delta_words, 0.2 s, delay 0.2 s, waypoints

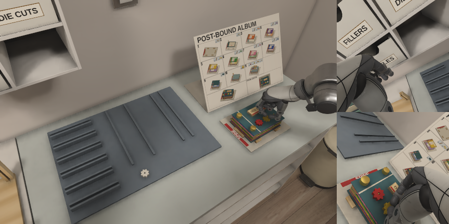R 360 625 550, 2 100 -3, -81 3 59, 0, tips 18 41 122, 19 61 123, 7 47 78, -11 44 69. L -336 307 265, 0 100 0, 65 0 -76, 104, tips 9 10 133, 25 -112 135, 7 -113 135, -11 -113 131. Base. Camera 1473, 0 74 67, 100 0 0

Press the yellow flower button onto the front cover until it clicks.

R down 6 cw 1t500499501i500501501m500500502r500500503 L right 0 tipaway 0 B500500500
